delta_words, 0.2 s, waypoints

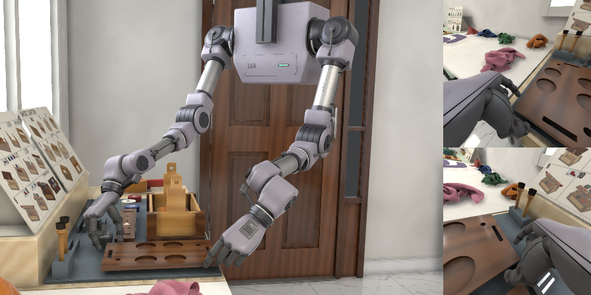R -295 402 1171, 29 93 -21, -68 4 -73, 37, tips 15 11 124, 24 82 126, 5 44 74, -11 40 66, -27 38 60. L -2 404 1066, -45 83 32, 49 -7 87, 36, tips 15 -11 124, 24 -81 126, 5 -44 74, -11 -40 66, -27 -38 60. Base. Camera 438, 0 12 99, 100 -2 0

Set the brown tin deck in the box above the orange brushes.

R right 2 down 8 tipaway 0 open 1t500499500i500500500m500500500r500500501l500500501 L left 2 down 7 away 1 tipaway 0 open 1t500500500i500500500m500501500r500500501l500500501 B500500500
